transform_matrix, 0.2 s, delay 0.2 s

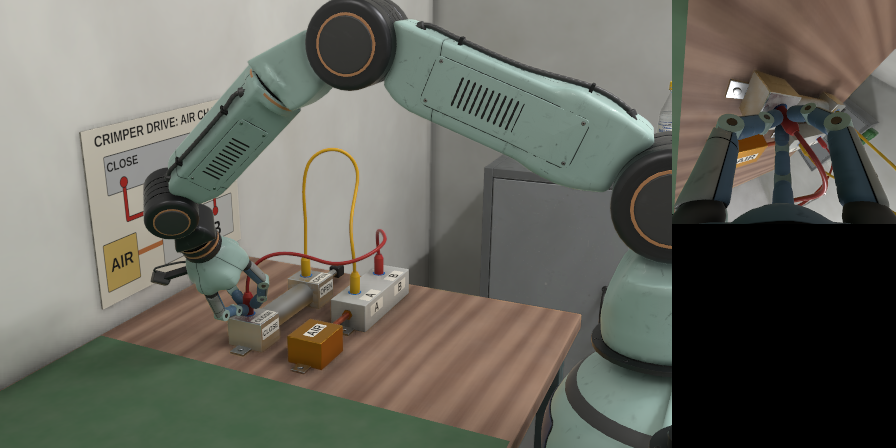R 594 -66 70, -2 -58 -81, 0 -81 58, 10, tips 0 -10 143, 14 5 144, -13 5 144. Base. Camera -81 837 557, 47 -83 -31, -88 -48 -2
matrix: 1.000 0.000 -0.019 0.594 -0.011 -0.811 -0.584 -0.066 -0.015 0.585 -0.811 0.070; gripper: 0.010; thumb: 0.000 -0.010 0.143; index: 0.014 0.005 0.144; middle: -0.013 0.005 0.144
base: 0.000 0.000 0.000

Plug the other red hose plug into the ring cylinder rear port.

matrix: 1.000 0.000 -0.019 0.593 -0.011 -0.811 -0.585 -0.066 -0.015 0.586 -0.810 0.070; gripper: 0.017; thumb: 0.000 -0.014 0.144; index: 0.017 0.007 0.144; middle: -0.016 0.006 0.144
